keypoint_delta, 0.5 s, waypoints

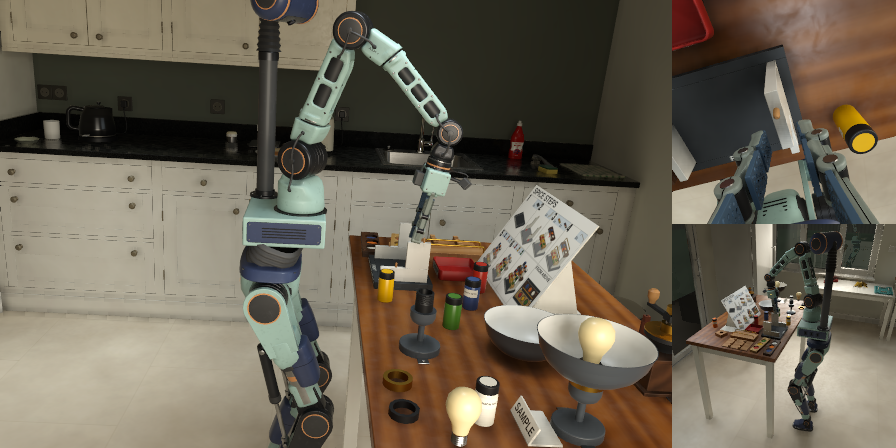R 245 466 1508, -20 98 -1, 1 0 -100, 29. Base. Camera 624, 2 29 96, 100 -6 0

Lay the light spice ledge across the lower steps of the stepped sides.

R505464584478503534551502439
